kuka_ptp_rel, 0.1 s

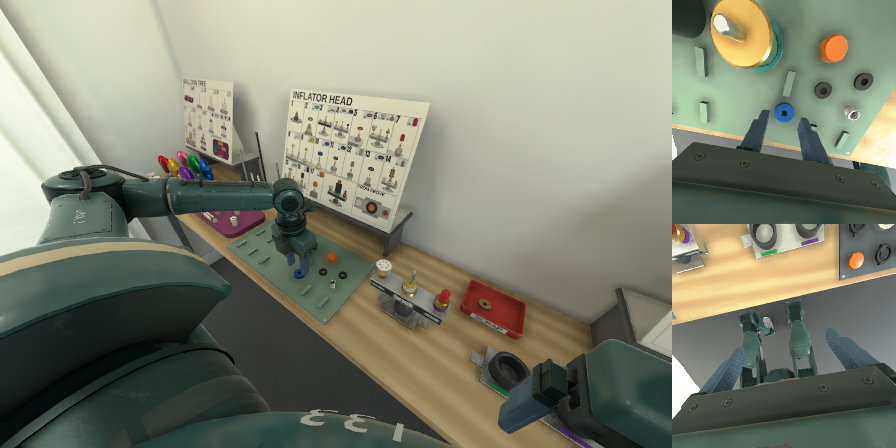R joints 99 33 -70 138 113 -101 108, 243 -99 215, 0 0 -100, 0 -100 0, 110. L joints 76 83 -88 117 83 -80 34, 361 383 39, 0 0 -100, 0 -100 0, 41. Torso joints 305. Base. Camera 98 53 481, 63 49 -60, 61 -79 0

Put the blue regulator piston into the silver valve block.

L: PTP_REL {A1 -1.03, A2 -0.37, A3 -0.57, A4 -0.44, A5 -0.86, A6 1.36, A7 0.12}
